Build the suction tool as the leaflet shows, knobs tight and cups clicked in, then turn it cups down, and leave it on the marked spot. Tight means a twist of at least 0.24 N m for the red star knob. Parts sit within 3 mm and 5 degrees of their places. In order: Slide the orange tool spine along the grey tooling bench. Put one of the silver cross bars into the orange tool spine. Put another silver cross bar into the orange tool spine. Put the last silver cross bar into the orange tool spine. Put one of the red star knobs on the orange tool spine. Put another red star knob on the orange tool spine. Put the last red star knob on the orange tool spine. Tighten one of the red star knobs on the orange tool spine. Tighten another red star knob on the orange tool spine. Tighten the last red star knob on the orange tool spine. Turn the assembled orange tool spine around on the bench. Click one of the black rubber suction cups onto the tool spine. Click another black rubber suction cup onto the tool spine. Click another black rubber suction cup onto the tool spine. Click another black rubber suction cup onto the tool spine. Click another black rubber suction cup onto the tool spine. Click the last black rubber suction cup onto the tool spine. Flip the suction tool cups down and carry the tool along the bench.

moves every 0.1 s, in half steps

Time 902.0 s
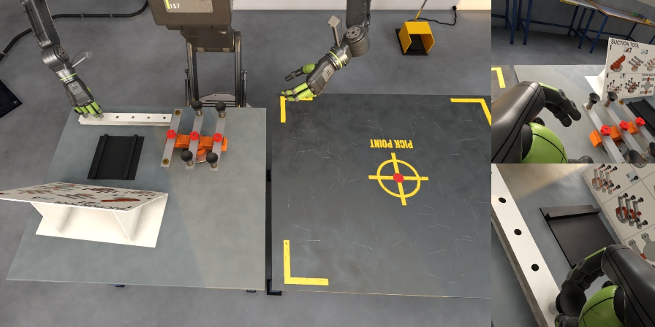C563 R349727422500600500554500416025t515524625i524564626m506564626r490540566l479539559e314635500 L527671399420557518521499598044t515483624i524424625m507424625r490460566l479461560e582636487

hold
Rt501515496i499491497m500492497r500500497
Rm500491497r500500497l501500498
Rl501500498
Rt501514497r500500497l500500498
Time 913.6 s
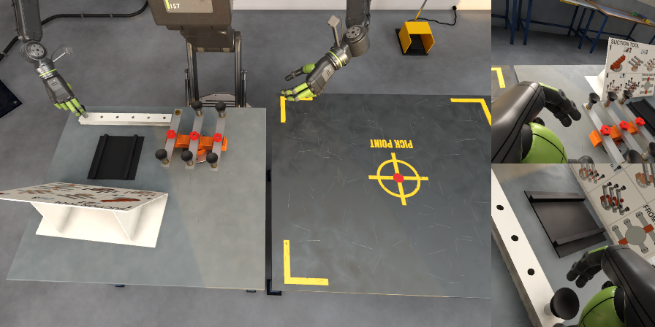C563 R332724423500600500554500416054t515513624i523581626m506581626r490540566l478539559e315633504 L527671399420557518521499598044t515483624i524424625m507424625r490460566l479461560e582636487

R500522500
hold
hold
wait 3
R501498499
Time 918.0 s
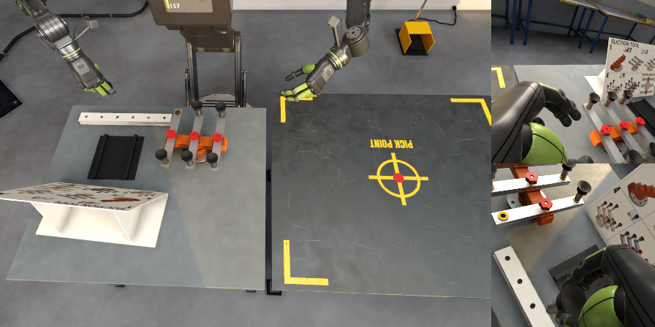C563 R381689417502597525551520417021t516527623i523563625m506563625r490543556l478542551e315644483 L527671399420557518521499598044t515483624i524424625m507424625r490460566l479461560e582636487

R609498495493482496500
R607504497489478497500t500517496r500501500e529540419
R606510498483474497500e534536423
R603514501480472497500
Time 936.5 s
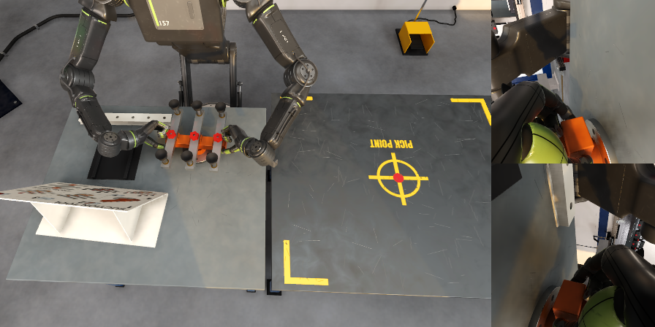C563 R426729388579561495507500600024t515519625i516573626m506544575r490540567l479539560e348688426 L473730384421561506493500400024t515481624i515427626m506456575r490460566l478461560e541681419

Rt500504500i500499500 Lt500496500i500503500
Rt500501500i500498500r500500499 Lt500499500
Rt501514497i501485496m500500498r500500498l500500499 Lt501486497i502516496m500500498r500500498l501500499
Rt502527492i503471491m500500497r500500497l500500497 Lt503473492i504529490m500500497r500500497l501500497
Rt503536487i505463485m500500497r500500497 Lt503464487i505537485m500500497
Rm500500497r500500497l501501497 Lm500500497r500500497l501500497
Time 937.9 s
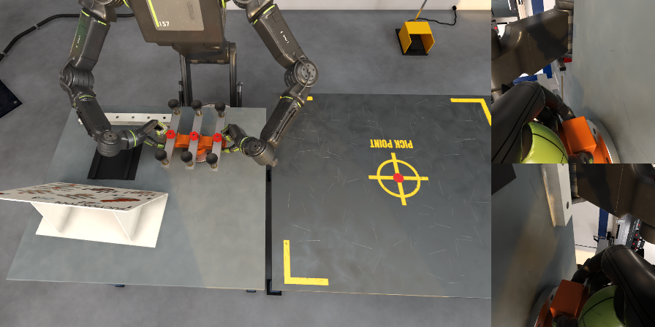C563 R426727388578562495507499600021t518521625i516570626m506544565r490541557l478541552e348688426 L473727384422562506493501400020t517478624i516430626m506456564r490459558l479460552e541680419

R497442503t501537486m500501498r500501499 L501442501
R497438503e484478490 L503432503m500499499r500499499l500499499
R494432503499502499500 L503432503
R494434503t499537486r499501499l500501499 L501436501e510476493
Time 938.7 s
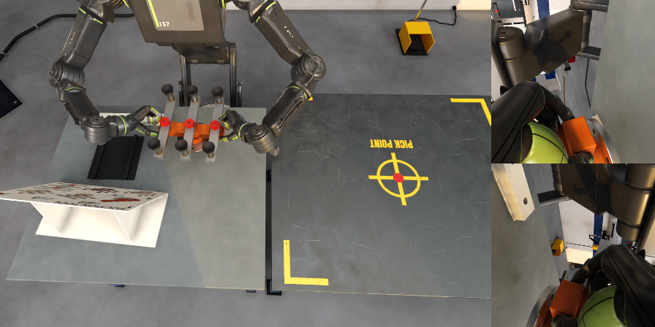C563 R426708388578562495507499600021t518521625i516569626m506545563r490542556l478542551e343682423 L473709384422562506492500400021t517478624i515430625m506455563r489458556l478459551e546673418

L501478501e500494497
R496486501 L501486501e499496496
Lt500464487e500498497
hold
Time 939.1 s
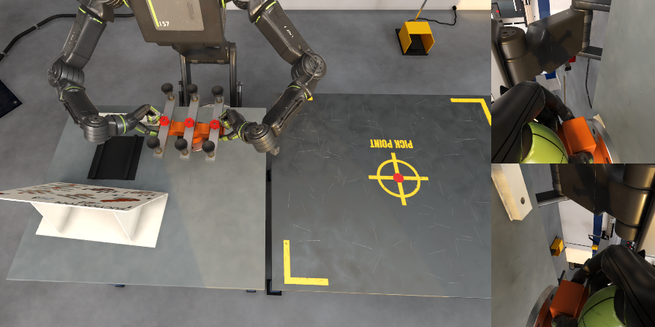C563 R426708388579562495507499600021t518521625i516569626m506545563r490542556l478542551e343681423 L473708384422562506492500400021t517478624i515430625m506455563r489458556l478459551e546673418

hold
B496506500
B488515500
B479526500
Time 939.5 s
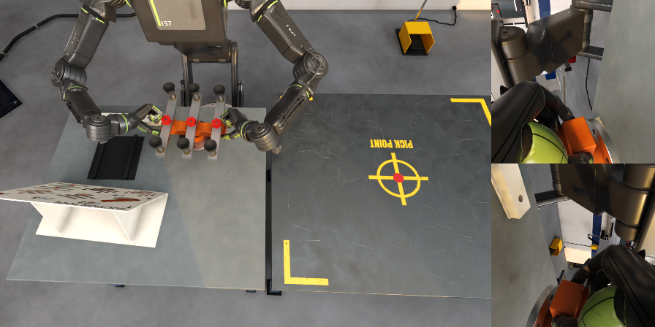C563 R429708390579561495507499600021t518521625i516569626m506545563r490542556l478542551e346681425 L476708386422562506492501400021t517479625i515430625m506455563r489458556l478459551e549673420

Rt498538486m500500499r500501500 B472535500
B466542500
B463546500
Lt499464487 B462547500
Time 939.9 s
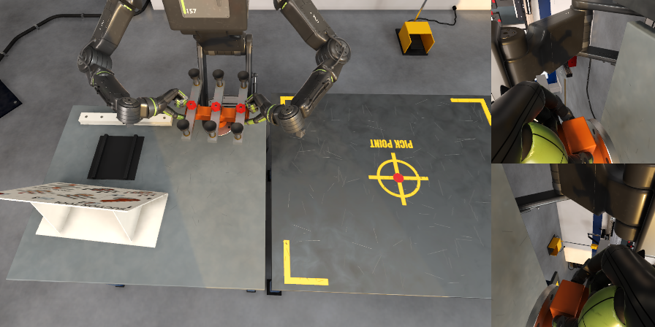C563 R450707406579562495507500600021t517521625i516569626m506545562r490543556l478542551e364681439 L497708402421562506493500400021t517478624i515430625m506455563r489458556l478459551e568673434

B463545500
B466542500
B471536500
B478527500
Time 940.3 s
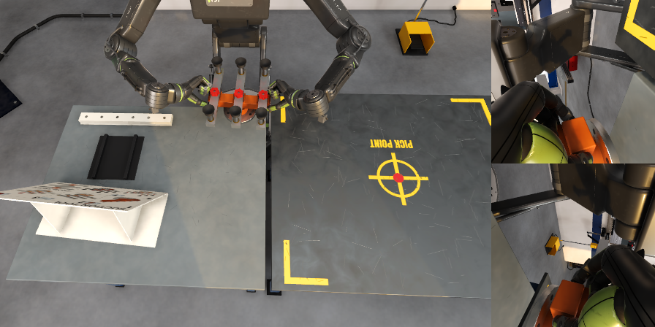C563 R468707419578562495507500600021t517521625i516570626m506545562r490543556l478542551e383681453 L516708415421561506493500400021t516478624i515430625m506455563r489458556l478459551e586673447

B486517500
B494508500
B499504500
B501507500
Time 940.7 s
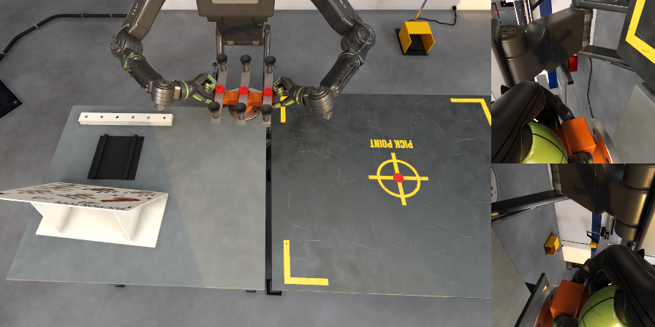C563 R471708421579561495507499600021t517521625i516569626m506545562r490543556l478542551e388681456 L518708416422562506493500400021t516478624i515430625m506455563r489458556l478459551e591673450

B501515500
B500522500
B499528501
B499533501
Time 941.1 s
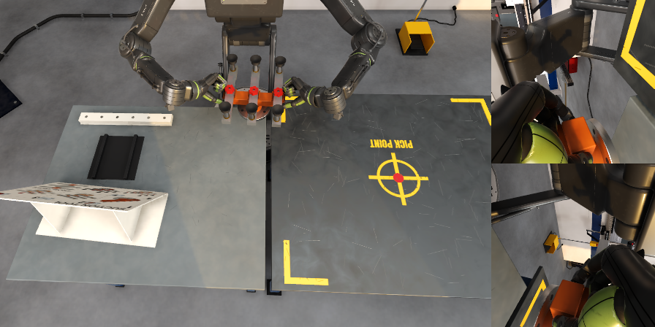C563 R482707421579561495507500600021t517521625i516569626m506545562r490543556l478542551e397681456 L529708416421562506493500400021t516478624i515430625m506455563r489458556l478459551e600673451

B499538500
Rt498537486 Lt499464486 B499543500
B499548500
B500552500
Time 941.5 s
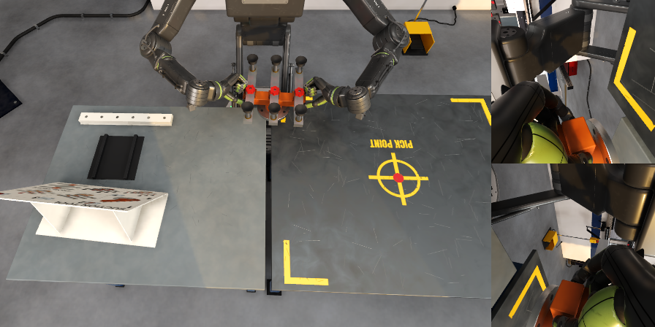C563 R501707420579561495507500600021t517521625i516569626m506545562r490543556l478542551e416681455 L548707416422562506493500400021t516478624i515430625m506455563r489458556l478459551e619673450

B500555500
B499558500
B499562500
B499564500
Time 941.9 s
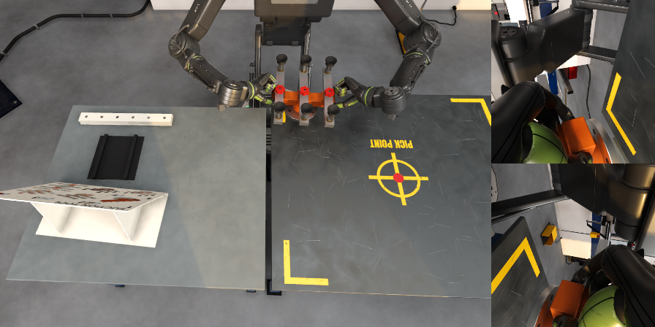C563 R524707419579561495507500600021t517521625i516569626m506545562r490543556l478542551e441681455 L571708415422562506493500400021t516478624i515430625m506455563r489458556l478459551e644673449

B499565500
B499565500
B499565501
Lt498464486 B499565501
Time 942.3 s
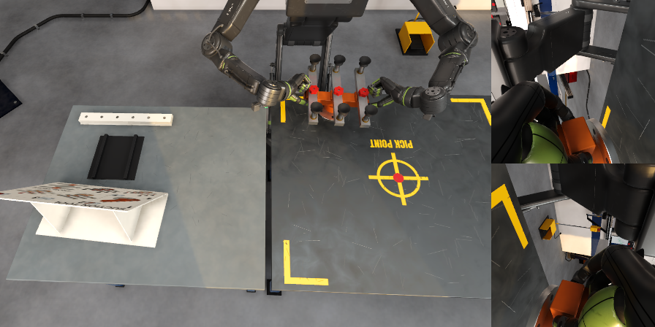C563 R556707418579562495507500600021t517521625i516569626m506545562r490543556l478542551e470681454 L604708414421562506493500400021t516478624i515430625m506455563r489458556l478459551e673673449

B499564500
B499563500
B499560500
B499557500
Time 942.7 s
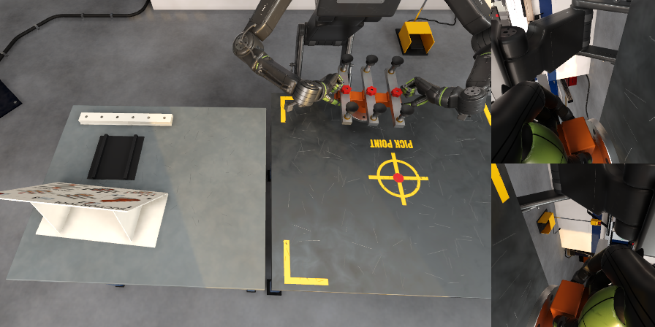C563 R584707418579562495507500600021t517521625i516570626m506545562r490543556l478542551e498681453 L631708414421561506493500400021t515478624i515430625m506455563r489458556l478459551e701673448

Rt497537486 B499554500
B499551500
B500547500
B500542500
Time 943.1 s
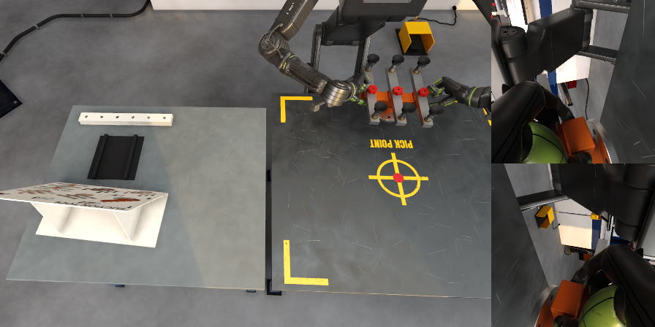C563 R605707417579562495507500600021t516521625i516570626m506545562r490543556l478542551e520681453 L653708413421562506493500400021t515478624i515430625m506455563r489458556l478459551e723673448

B499536500
B499530500
B500525500
B500520500
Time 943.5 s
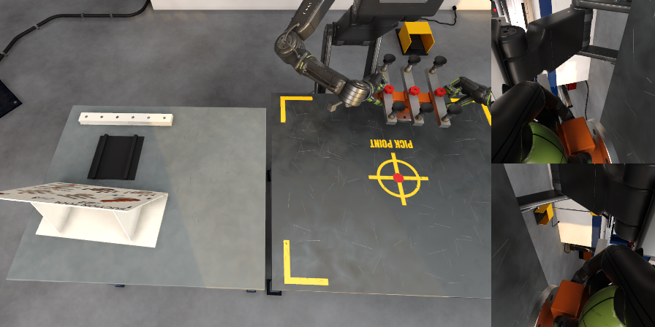C563 R618707417579562495507500600021t516521625i516570626m506545562r490543556l478542551e534681452 L666707413421562505493500400021t515478624i515430625m506455563r489458556l478459551e737673447

B500513500
B500507500
hold
hold
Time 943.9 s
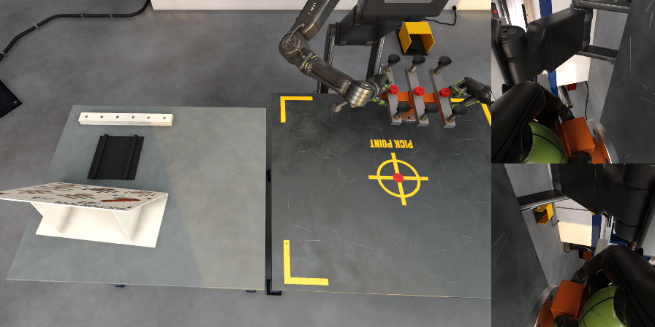C563 R621707417579562495507500600021t516521625i516570626m506545562r490543556l478542551e538681452 L668708413421562506493500400021t515478624i515430625m506455563r489458556l478459551e741673447

hold
hold
hold
hold
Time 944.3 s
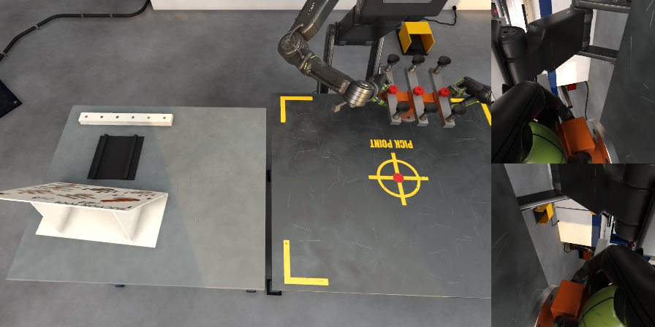C563 R621707417579562495507500600021t516521625i516570626m506545562r490543556l478542551e538681452 L668708413421562506493500400021t515478624i515430625m506455563r489458556l478459551e741673447

hold
hold
R496490504503500500500 L500490503503500500500
R497490503504500499500 L500490503506500500500
R496490501507500499500 L501490501508500500500
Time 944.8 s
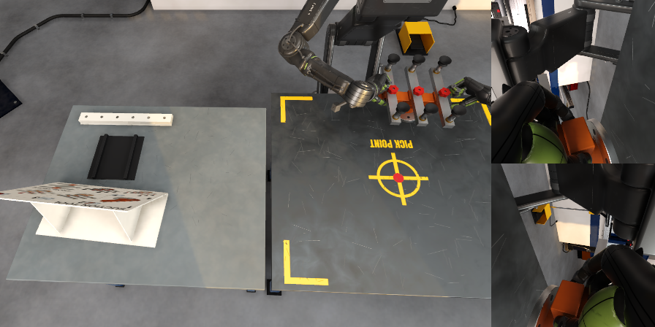C563 R620707417579562496507498600021t516521625i516570626m506545562r490543556l478542551e538681452 L668707413421562506493502400021t515478624i515430625m506455563r489458556l478459551e740673447

R496488501511500497500 L501488501510500501500
R497486500513500496500 L500486500514500503500
R497482500516500493500 L501482499517500503500
R496478499518500490500 L501478499520498506500
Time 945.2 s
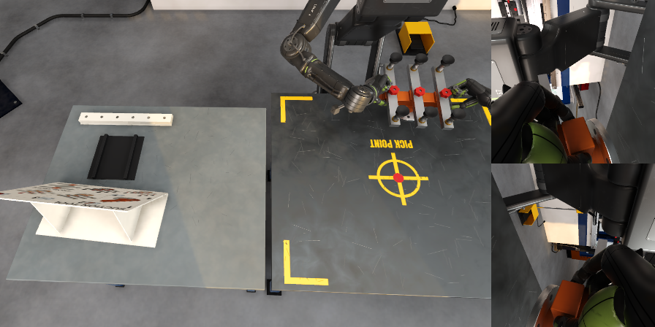C563 R620706416581559502507487599021t516521625i516569626m506545562r490543556l478542551e540682451 L668706412421560513493513401021t515478624i515430625m506455563r489458556l478459551e738674445

R496474496521500487500 L500474497521498510500
R494468494524502484500 L501468496526496514500
R494462492525504483500 L501462493527496515500
R494464494523506483500 L501464493524496515500
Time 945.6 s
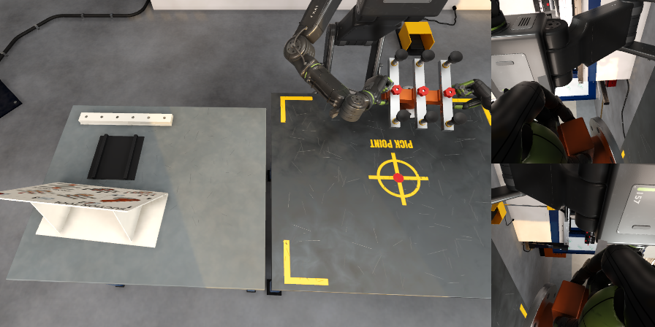C563 R620701415586549510507469595021t516521625i516569626m506545562r490543556l478542551e543683449 L668701411416550521494531405021t515479624i515431625m506455563r489458556l478459551e734675443

R496468496517506483500 L500468494520494514500
R494472497515504484500 L500472497518494513500
R496472496514504486500 L500472497516494513500
R496472496513506484500i504467486 L500472494516494513500
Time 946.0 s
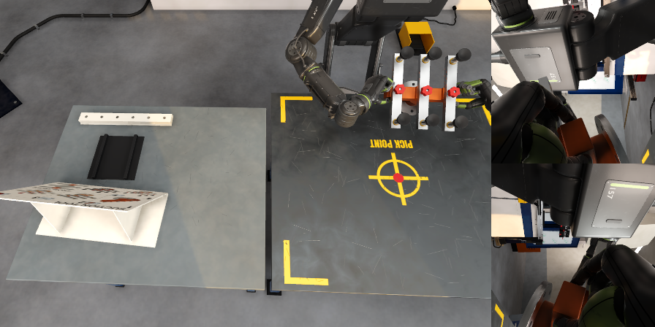C563 R620696413591539513506456590022t516520625i516568625m506545562r490543556l478542551e545685450 L668696409411538524495544410022t515480624i515432625m506455563r489458556l478459551e732677442

R496470496514508483500 L500472494517492514500
R496472496515508484500 L500472494516492515500e494502497
R496470493514508483500 L500470494514492514500e496502499
R497472494514510483500e503504503 L500472494516490513500i505532486e494506500
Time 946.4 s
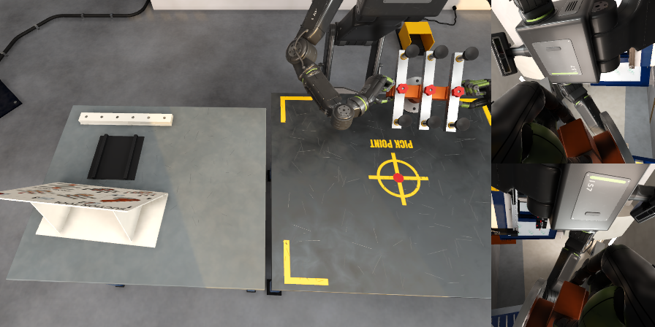C563 R619691411596527511506445584022t516519625i518567626m506545562r490543556l478542551e545687451 L668691407406527523495554416022t514481624i515433625m506455563r489458556l478459551e731678442

R496474496514510483500e500506506 L500474494517490514500e492516506
R496476496514510483500e503510506 L500474494516490515500e487524507
R496476493515510484500t500540486 L500474494516488515500e487526510
R496476493514510486500e511518511 L497478494517488514500i502530487e485526513
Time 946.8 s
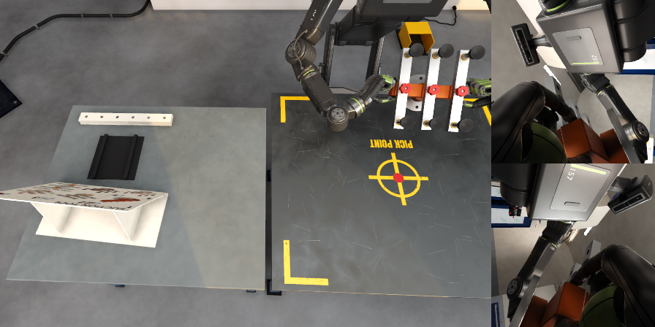C563 R619687408599515506505435576022t514519625i518567625m506545562r490543556l478542551e545689453 L667687404403515518496564424022t514482624i519434625m506455563r489458556l478459551e730683445

R497478494513512484500e518528518 L497480494517488514500e485528513
R497480494514514483500e521530521 L499480493517488514500e485528516
R497480494515512484500t501540486i502470487e523530520 L500480494516486513500e485528516
R497484494514512486500e526528520 L497486494516486513500t502460486e485528518
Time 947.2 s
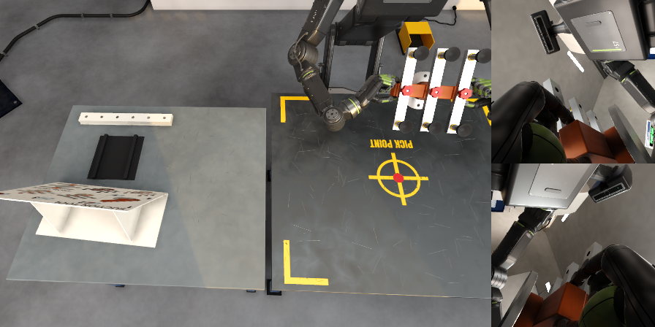C563 R619683406600504498505426567023t515518625i519566625m506545562r490543556l478542551e549695458 L667684402401504510496573432023t513483624i515434625m506455563r489458556l478459551e727689449

R499488493514514486500e527528521 L499490493516486513500e482528518
R499490493514514486500e527528521 L499490493517486511500e480528520
R499490493513514487500e530528521 L497490492516486510500e480530520
R499492493514514489500e530526521 L496490493516486510500e479528521
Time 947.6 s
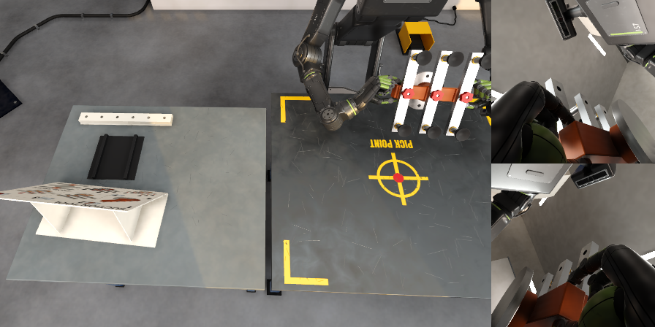C563 R618682403599496487504419558023t516517625i521565625m506545562r490543556l478542551e554702464 L667683399400496500497581442023t513484624i515435624m506455563r489458556l478459551e724696454

R499492493514514489500t501541485i499472487e533524521 L496492493516486510500e479528521
R499494493514514489500e533522521 L496494493517484508500i505526489e477526523
R500494492514514489500e533520521 L497494492517484508500e475526523
R500494492514514491500t503543486i500474489 L497494492516486507500e473524521
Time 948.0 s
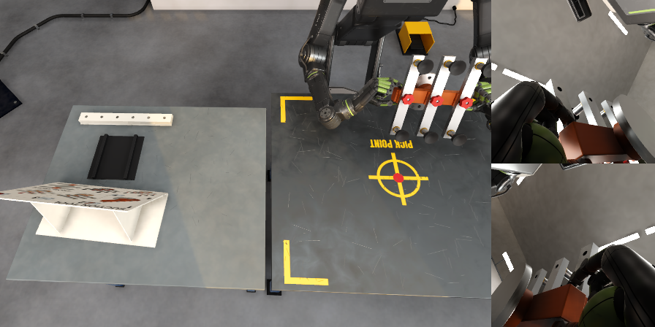C563 R618682400597491478503413549024t516516625i520564625m506545562r490543556l478542551e561707469 L666683396401491489498587451024t513484624i515436624m506455563r489458556l478459551e719702460

R499492490514514491500 L496494490516486507500e473522519
R499492490514512491500 L494492492516486507500e472522520
R499492490516514493500 L496492493514488506500e470520519
R499492484521518493500 L494492492516488504500e470518516
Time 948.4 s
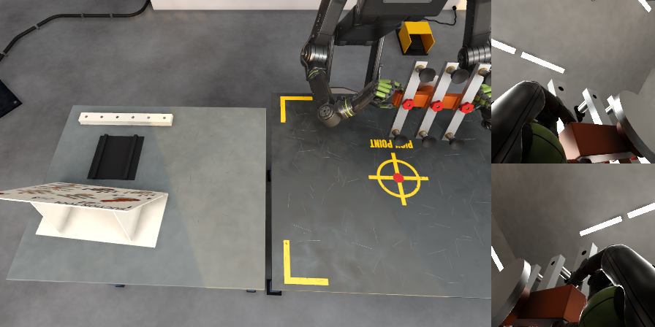C563 R617682396593489465503407536024t516515625i520563624m506545562r490543556l478542551e563710474 L666683393403489477498593463024t513484624i516436624m506455563r489458556l478459551e713707465

R498490479528520491500 L496492490516488504500t503458486e470516516
R497490475530518493500 L496492490514488503500e470514513
R496492473531516494500t505544485i500476490 L494492489516488504500
R496490470533512496500 L494490483521488504500
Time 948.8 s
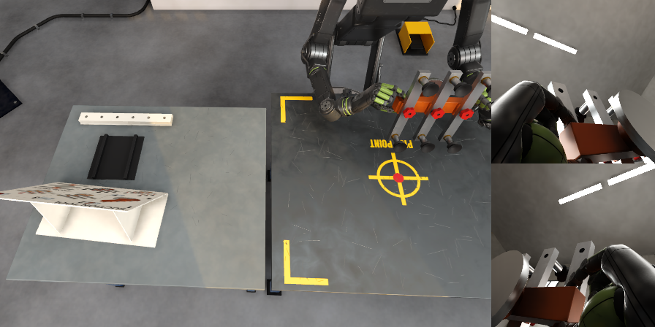C563 R617682390588493453501402517024t515515625i520563624m506545562r490543556l478542551e564712479 L665683390406490468499597474024t514485624i516436624m506455563r489458556l478459551e708710469

R497490472533508498500 L494490477527486501500
R497490472531504500500e499500496 L494488475530488501500t503457486i504524490
R496490470531502500500t507544485e501498493 L493488473531492500500
R494488469533502498500 L494488472531496500500
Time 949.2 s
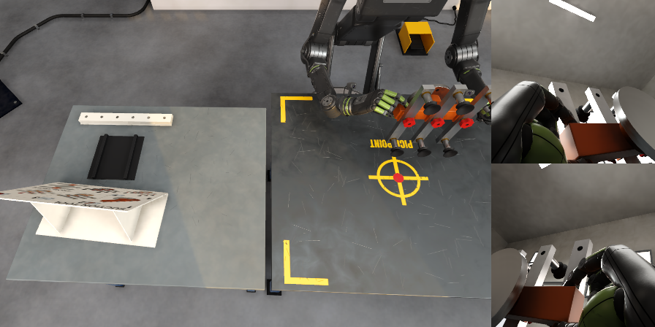C563 R615682382586505449499401489024t515515625i522562624m506545562r490543556l478542551e564712479 L664683382409500458500600499024t514485624i516437624m506455563r489458556l478459551e708711473

R494488469533500498500 L496488470530498498500
R494490472531500500500t508545485 L496488470530500498500
R493488470531502500500 L496486470531500500500
R494488472533502498500t509545485 L496486470531498500500
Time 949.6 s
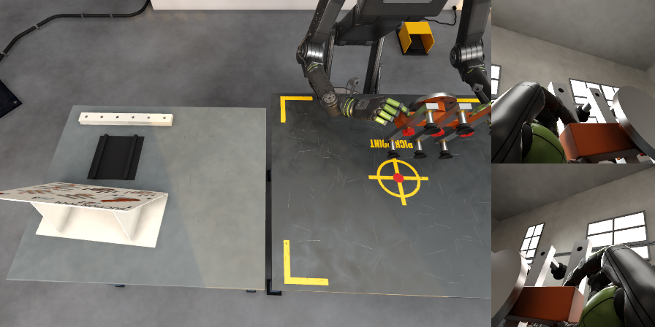C563 R614682374586516452498406466024t515515625i522562624m506545562r490543556l478542551e558709476 L663682375409510460501597523024t514485624i516437624m506455563r489458556l478459551e712710471

R494486472534500500500 L496488470530498498500
R493486473533500501500t510545484 L496488473530498498500e534480480
R493488473531502500500 L496488473531498497500t505457486
R493492473533502498500e448454465 L496488473531500497500
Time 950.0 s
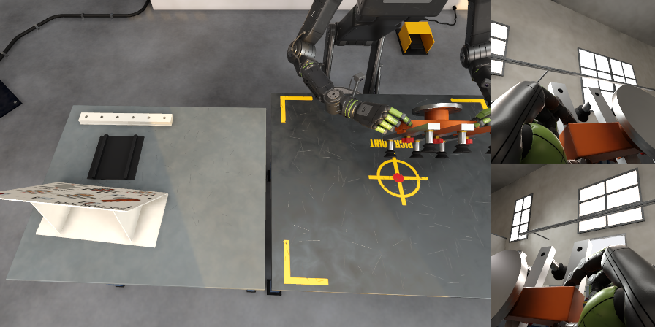C563 R613682367586527457498417444024t515515625i522563625m506545562r490543556l478542551e548703470 L662682368410521463502589546024t513485624i516437624m506455563r489458556l478459551e719706467

R493496473533500498500t511545484e447448462 L497486475530500498500
R493506476533500498500e453446462 L497490475530498498500
R493514476534502500500e460446463 L497496475531498497500
R493522479534502500500t512545484i498475489e467446465 L498504476533500498500
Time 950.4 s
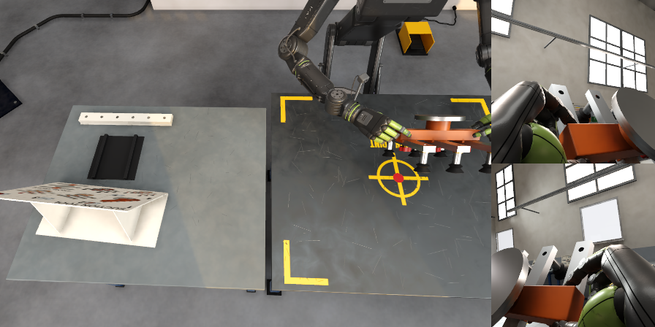C563 R613685361587535465496433425024t516515625i522563625m506545562r490543556l478542551e539692463 L661683361410531470504575566024t513485624i516436624m506455563r489458556l478459551e727699462

R493526479533500498500e474448463 L498510476531498500500
R491532480534500500500i500476490e481450462 L500518477530498498500
R491532480534500500500i504478492e489454463 L500526480530498498500
R493532484533502498500e494458463 L500528480530498498500t507457485i505527489
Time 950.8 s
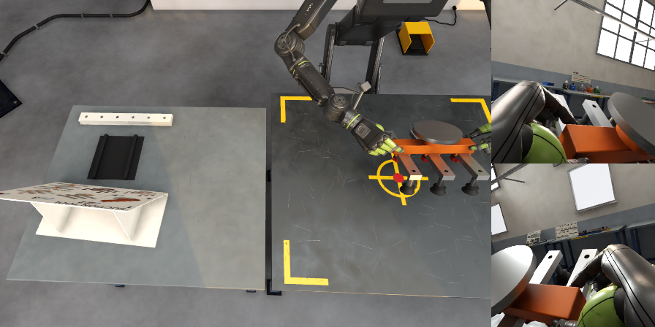C563 R612695357587542475497454411023t518517625i515565625m506545562r490543556l478542551e535684457 L660690356410539478504556583024t512484624i515434625m506455563r489458556l478459551e732691456

R493532484533502498500t509544483i504476490e497458463 L500530483530498498500
R493526487533502498500t509543483i505473489e500458463 L501530484530498498500
R494520489530502498500e503460466 L500532486530500498500
R494514492527500498500t509541484i506470488e506460466 L501528487530500498500t507457484i504529488
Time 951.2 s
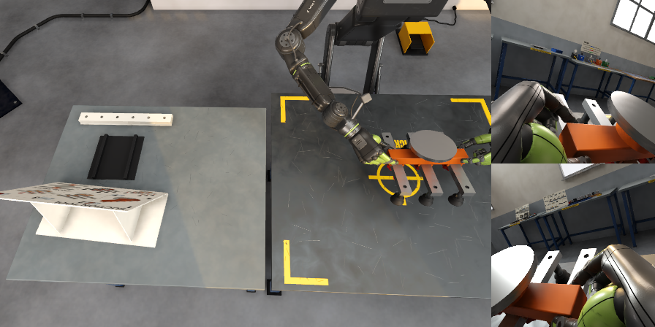C563 R612704354588545485496476403022t518520624i515568626m506545562r490543556l478542551e534676451 L659700352411544488504534594023t513482624i516433625m506455563r489458556l478459551e734684450

R494510494525500500500e507462467 L501522493527500498500
R496502496523502500500e507466473 L503514494524500498500
R496496499518502499500t507539484i506468487e506470477 L504510496521500498500t508460485i506532487
R496492501514500500500 L501502499518500499500
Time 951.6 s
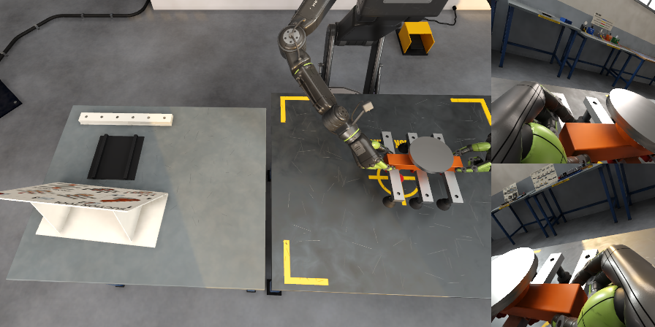C563 R612707352588547493496493400021t519521624i514569626m506545562r490543556l478542551e535670446 L659706350411546497504515599022t513480624i514431625m506455563r489458556l478459551e733679445

R496492501511500500500 L501498501518500499500
R494488500508502500500 L503494500514500500500
R496486501507500499500t506538485i506467487 L504492501510500499500
L503492503507500499500
